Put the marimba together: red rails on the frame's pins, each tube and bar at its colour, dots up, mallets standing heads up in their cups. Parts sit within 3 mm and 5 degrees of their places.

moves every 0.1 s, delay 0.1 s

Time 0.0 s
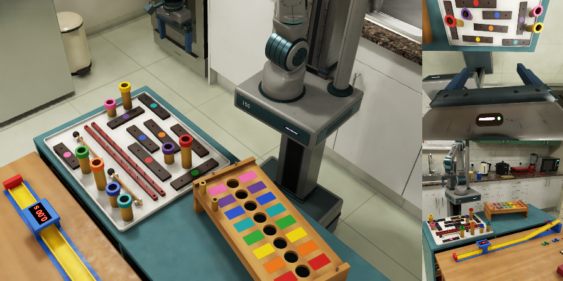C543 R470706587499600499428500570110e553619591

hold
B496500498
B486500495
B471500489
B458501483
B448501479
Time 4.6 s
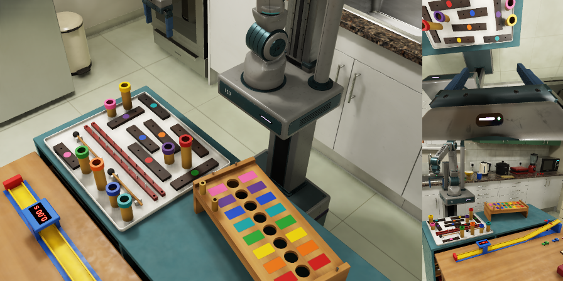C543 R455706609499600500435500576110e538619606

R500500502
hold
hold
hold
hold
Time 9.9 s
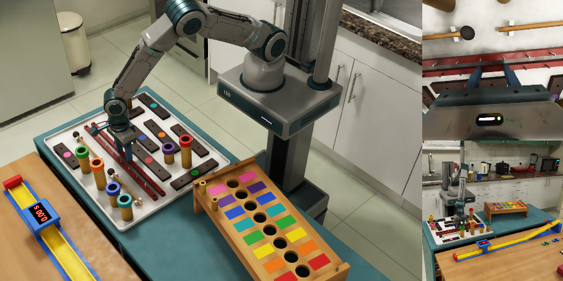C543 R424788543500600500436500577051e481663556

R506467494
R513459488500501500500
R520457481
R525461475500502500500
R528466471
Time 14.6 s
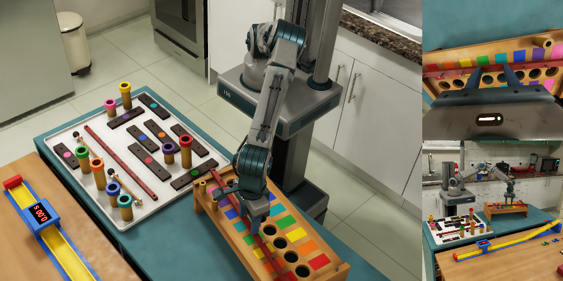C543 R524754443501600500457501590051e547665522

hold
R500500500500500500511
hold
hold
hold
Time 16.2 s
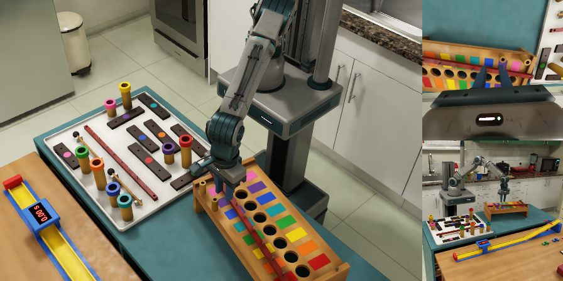C543 R504742461500600499429501570028e536648536

R463507534500482500500
R463508534500482499500
R463509534500481500500
R463510533500481500500
R463510533501482500500
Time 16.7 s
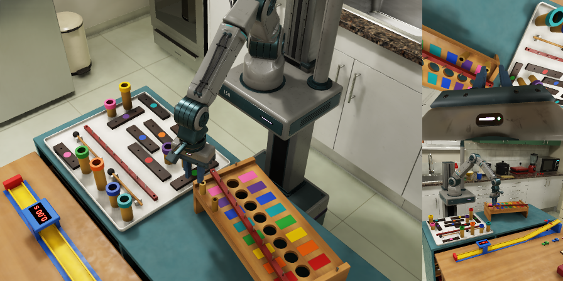C543 R484747480500600499409501542028e524643544

R463512534501482500500e479499510
R463513534500481500500e478500511
R464513534500481500500e476501512
R463513534500482500500e474502512
R463514533500482500500e473504512
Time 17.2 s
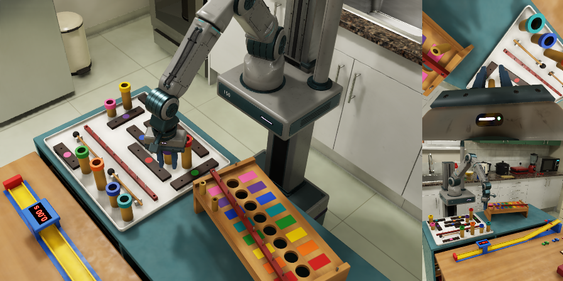C543 R464754498500600500400500508028e511643550

R463515533500481500500e472506512
R463516534500481500500e472507513
R463517534500482500500
R464518533500482500500
R463519533500481500500
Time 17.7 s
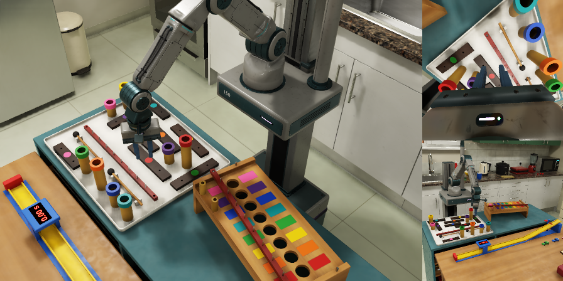C543 R443762516501600500403501474028e495648557

R463520533500481500500
R464522533500482500500
R467523531500484500500
R470525527499485500500
R476524521499488500500
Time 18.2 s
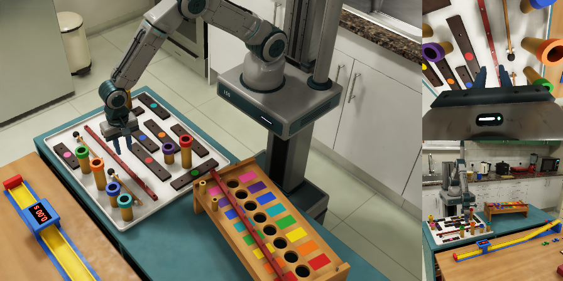C543 R424774534501600500417501444028e479657567

R486520513500493500500
R494513505500497501500
R498506501500499501500
hold
hold
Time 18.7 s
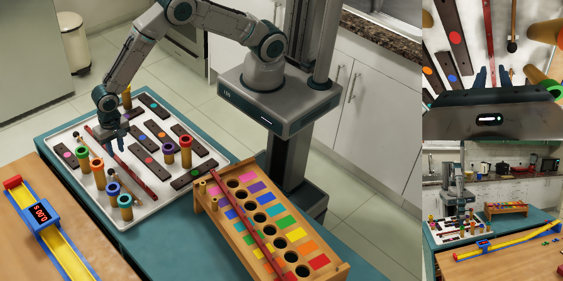C543 R419782539500600500423500436028e474662568

hold
hold
R501507500
R501514500499500501500
R501519500
R500519500
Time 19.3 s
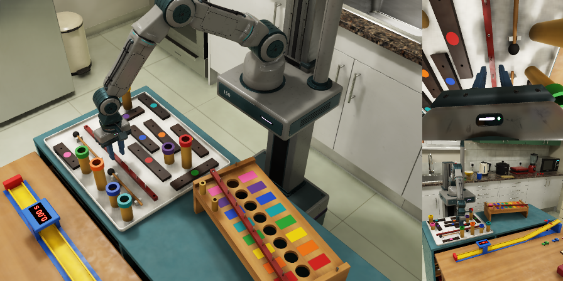C543 R419787538499600499423499436028e473664568

R501516500
R500511500
hold
R500502500
R500500500500500500472
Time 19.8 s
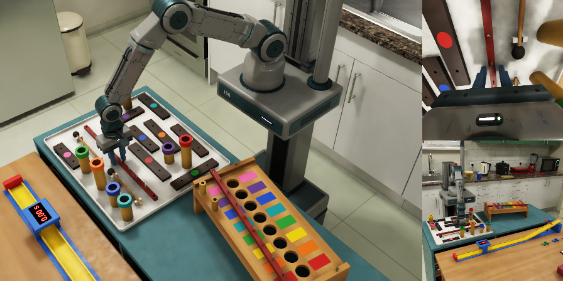C543 R419792538499600499423499436028e471668567

hold
hold
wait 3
R500490500e505494497
R500479500e509486499
R500465500e513478505
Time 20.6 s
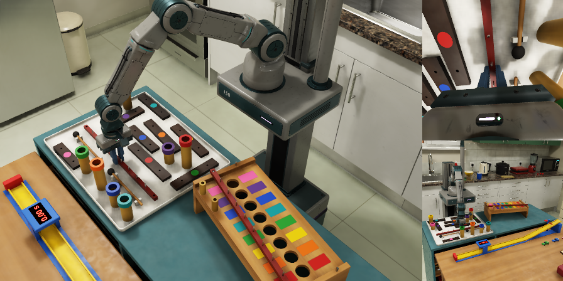C543 R419789538499600499423499436013e473665566

R501454500
R506449497
R513450492
R522456485501501500500
R530462480
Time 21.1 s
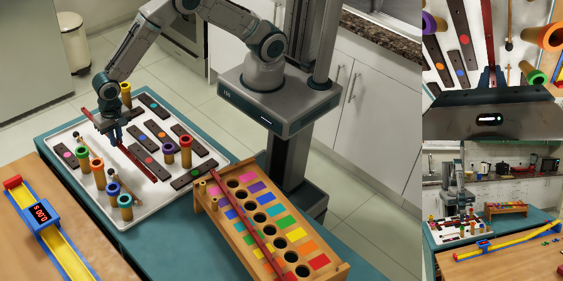C543 R423765536499600499423499436013e485649569

R537469476500501500500
R540475475500501499500
R542480473500501499500
R543484472500501500500
R544487472500501500500
